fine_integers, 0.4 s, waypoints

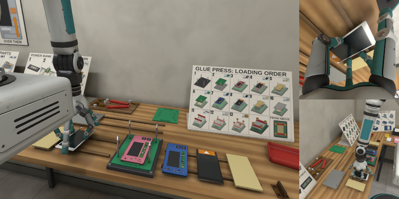R 379 60 38, 0 0 -100, 1 100 0, 60, tips 0 -37 147, 98 -32 141, 22 32 147, -22 32 147, -94 -30 143. Base. Camera -93 -298 361, 93 19 -32, 22 -98 4
37865,5978,3837,-130,-31412,-50,6040,0,-3725,14661,9838,-3210,14089,2233,3151,14670,-2241,3158,14662,-9388,-3033,14269,0,0,0

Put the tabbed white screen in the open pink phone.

37932,5890,4524,-123,-31403,-48,4561,0,-2835,14374,9108,-2971,14406,1807,2484,14453,-1819,2509,14448,-8875,-2862,14526,3,2,0
